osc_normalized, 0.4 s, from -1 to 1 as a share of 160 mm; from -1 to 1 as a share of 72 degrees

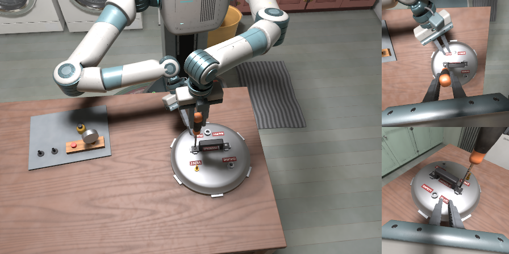R 588 -116 59, 60 24 -76, 37 -93 0, 18. L 663 -131 230, 0 0 -100, 0 100 0, 29. Base. Camera 1210 -301 1109, -52 14 -85, 22 97 3

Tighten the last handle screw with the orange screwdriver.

[0.000, 0.000, 0.000, 0.000, 0.000, 0.000, 0.72, -0.012, 0.001, 0.002, -0.005, 0.001, 0.632, 0.71, 0.000, 0.000, 0.000]
